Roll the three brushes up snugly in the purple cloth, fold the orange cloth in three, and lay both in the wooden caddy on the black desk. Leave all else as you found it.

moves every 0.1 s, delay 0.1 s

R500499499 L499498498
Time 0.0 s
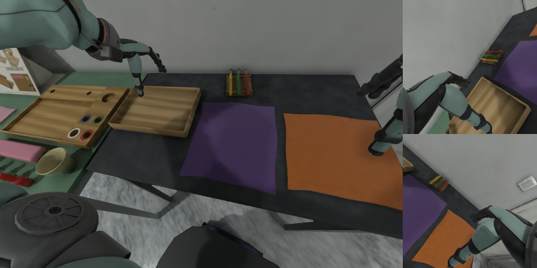C555 R550544281500600500542500591081t513490603i518589604m503589605e608505228 L460553331500600500458500409080t513510603i518411604m503410605e387503271 E526539

R500496498 L499496498
R500490497501500500500e498490495 L499490497501500500500e502490499
R499483497e497480491 L499483497e502479498
R499477496e495474490 L499477496e501474500
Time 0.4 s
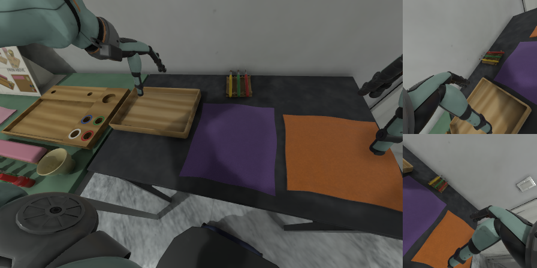C555 R550543282500600500542500591081t513490603i518589604m503589605e608505228 L461553332500600501458501409080t513510603i518411604m503410605e387503270 E526539

R499475497e495474490 L499474496e501474500
R500473498e495474490 L499472498e502474498
R501478499e496478492 L499477500e502475499
R501481500501500500500e497479494 L500480500501500499500e503474498
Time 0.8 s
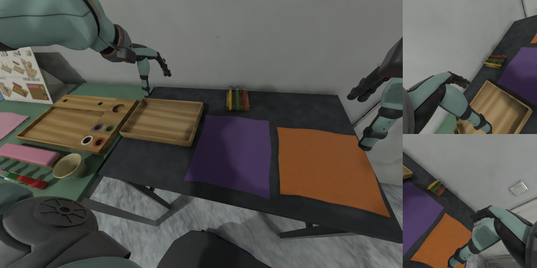C552 R553545287500600500543499590081t513490603i518589604m503589605e609505229 L464554338500600501458501409080t513510603i518411604m503410605e391504277 E526539

R501480500e496478494 L500480499e504471497
R501479499e496477494 L499479498e506469496
R500478498e496477494 L500478498500500500500e508468496
R500479498e496478495 L500479498e508470497
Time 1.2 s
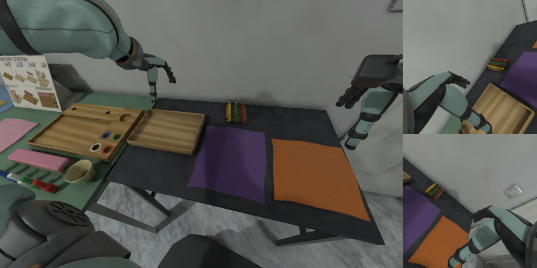C549 R557548294500600501543499590081t513490603i518589604m503589605e610507231 L467558345501600501457501410080t513510603i518411604m503410605e396503281 E526539

R501480499500500500500e496478495 L500479499e508470497
R501479500e496478495 L500478500e508470497
R500479500e496478495 L500479499500500500500e508471497
R500480499500500500500e496479495 L500480499e508472497
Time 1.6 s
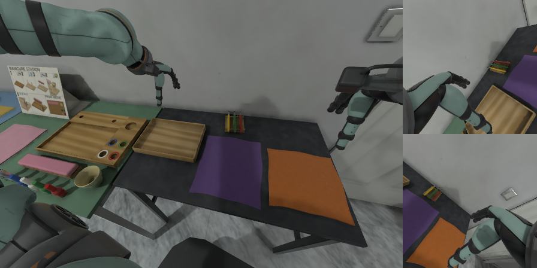C547 R560551299500600501543499590081t513490603i518589604m503589605e611509234 L471560351501600501457501410080t513510603i518411604m503410605e402502286 E526539

R501481499e496480496 L500480499e508474498
R501481500e497480496 L501481499500500500500e507475499
R501484500e497481497 L501484499e508475500
R501489500e498483498 L500488500e508478501
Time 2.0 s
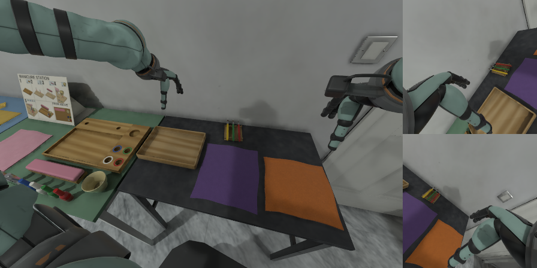C545 R562553304500600501544499590081t513490603i518589604m503589605e611510236 L473563356500600500457500410080t513510603i518411604m503410605e407500289 E526539

R501495500499500501500e499491499 L500494500500500500500e506488502
hold
R500499499500500500500
hold
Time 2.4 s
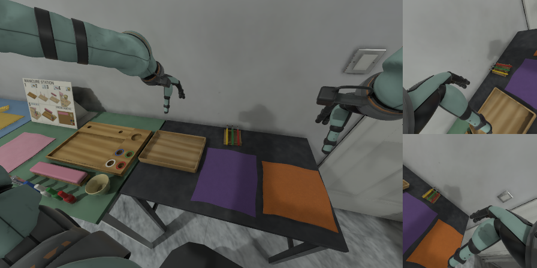C544 R563557306500600499544501590081t513490603i518589604m503589605e612509238 L474566358500600500457500410080t513510603i518411604m503410605e410498292 E526539

L500497498
hold
R500497498 B504497507
B514491523
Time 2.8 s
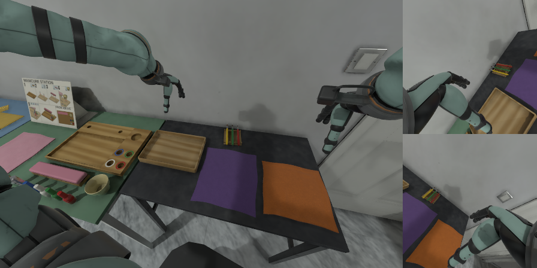C544 R563556306500600500544500590081t513490603i518589604m503589605e611509237 L474565358500600500457500410080t513510603i518411604m503410605e410499291 E526539

B525485540
B533482551
B535480553
B530482547
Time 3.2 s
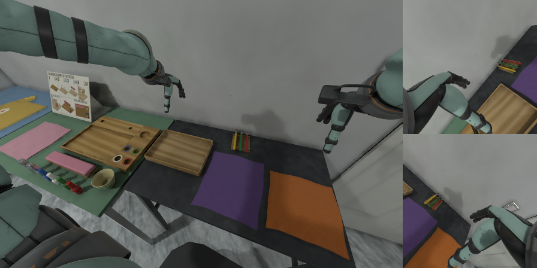C544 R564556307500600500544500590081t513490603i518589604m503589605e610509235 L475565358500600500456500410080t513510603i518411604m503410605e410498293 E526539

B521488534
B509495515
hold
L493497494
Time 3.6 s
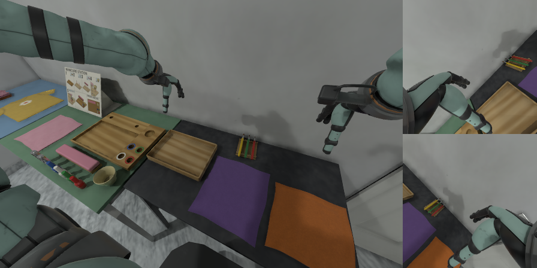C544 R562556305500600499544501590081t513490603i518589604m503589605e609509235 L473565357500600500457500410080t513510603i518411604m503410605e407498289 E526539

hold
hold
hold
hold
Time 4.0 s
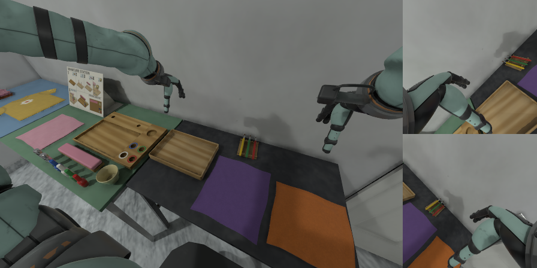C544 R564556307500600499544500590081t513490603i518589604m503589605e612509238 L475566358500600500457500410080t513510603i518411604m503410605e410499292 E526539

hold
hold
hold
E498501
